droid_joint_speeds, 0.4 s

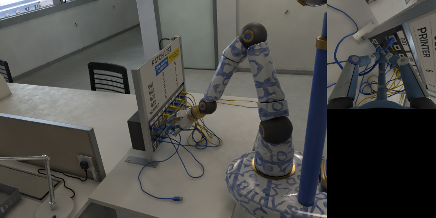R joints 58 23 46 142 8 -30 35, 529 -98 191, 78 -8 -62, 22 -89 40, 4, tips 0 -13 145, 3 1 141, -12 8 145. Torso joints 562. Base. Camera -11 970 938, 41 -78 -47, -91 -41 -12

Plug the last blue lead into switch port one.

[-0.14, 0.63, -0.20, -0.10, -0.23, -0.47, -0.28, 1.00, 0.000, -0.017, 0.014, 0.020, 0.010, 0.014, -0.023, 0.012, 0.022, 0.003, 0.000, 0.000, 0.000]
